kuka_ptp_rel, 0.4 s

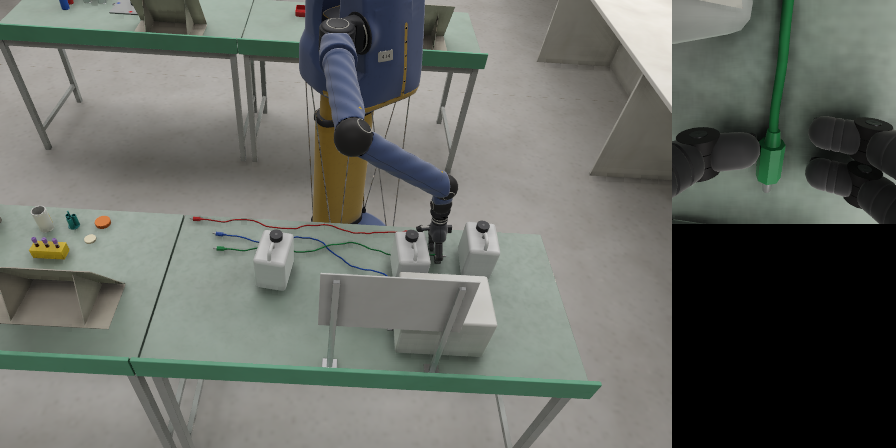R joints 90 33 -125 101 -50 -13 12, 741 -186 5, 13 4 -99, -78 61 -8, 30, tips 0 -27 158, 15 25 159, -15 26 160. Torso joints 928. Base. Camera 1557 -1356 1577, -54 43 -73, 58 81 5

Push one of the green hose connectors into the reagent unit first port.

PTP_REL {A1 -0.57, A2 0.61, A3 0.66, A4 -0.96, A5 0.79, A6 3.19, A7 -1.39}
GRIP(30.3)
SET_index({index_x 0.0, index_y 1.2, index_z 0.8})
